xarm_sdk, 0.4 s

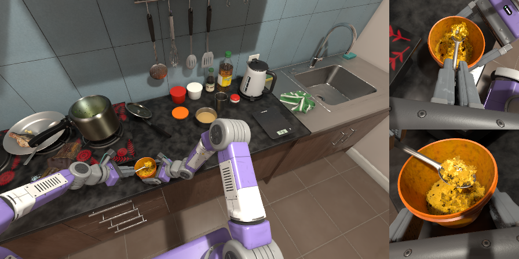R 506 25 844, 48 71 -52, 83 -56 0, 86. L 493 96 921, 22 -65 -73, -95 -32 0, 8. Camera 42 -28 1663, 60 -23 -77, -36 -93 0
right.set_servo_cartesian([505.5, 24.7, 843.7, 179.8, -58.9, 56.2])
right.set_gripper_position(782)
left.set_servo_cartesian([493.5, 95.6, 921.4, -179.9, -43.4, -71.3])
left.set_gripper_position(72)

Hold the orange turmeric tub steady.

right.set_servo_cartesian([505.5, 24.5, 843.8, 180.1, -58.9, 56.1])
right.set_gripper_position(694)
left.set_servo_cartesian([495.1, 97.4, 937.0, -180.2, -45.2, -71.1])
left.set_gripper_position(0)
